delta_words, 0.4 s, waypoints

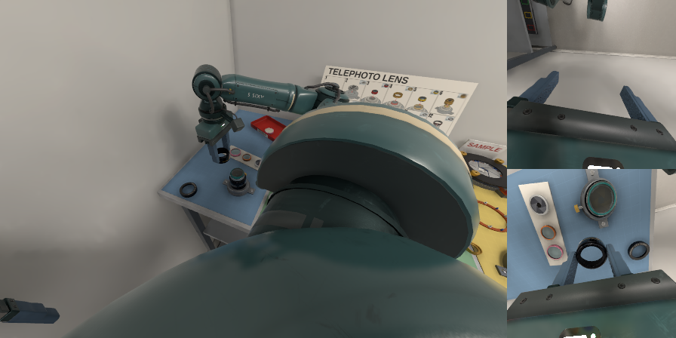R -101 355 399, 1 100 -1, -43 0 -90, 51. L -350 345 -39, -1 100 -1, -53 -1 -85, 110. Base. Head -58 47. Camera 1304, 0 73 68, 100 0 0

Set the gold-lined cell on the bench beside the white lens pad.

R left 46 down 53 away 56 cw 20 close 10 L right 0 B500500500
